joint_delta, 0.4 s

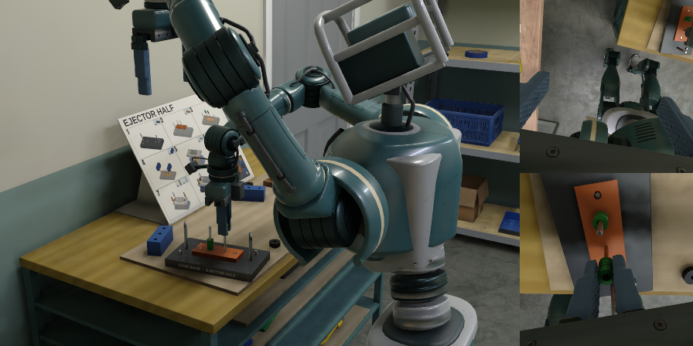R joints 107 19 -109 101 -77 75 -116, 418 -33 103, 0 0 -100, 24 -97 0, 15. L joints -15 147 54 79 145 -115 38, 347 231 496, 0 0 -100, 0 -100 0, 110. Torso joints 412. Base. Camera -332 1073 713, 48 -81 -34, -86 -51 0

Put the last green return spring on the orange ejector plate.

R464492477496461469510496 B500500500
